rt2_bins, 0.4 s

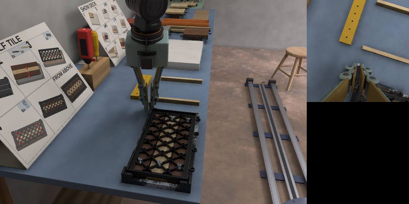R 743 8 2, 3 -18 -98, -99 -17 0, 8. Camera 563 777 452, 18 -85 -50, -98 -21 -1

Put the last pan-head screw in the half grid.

0 128 130 123 104 124 128 255
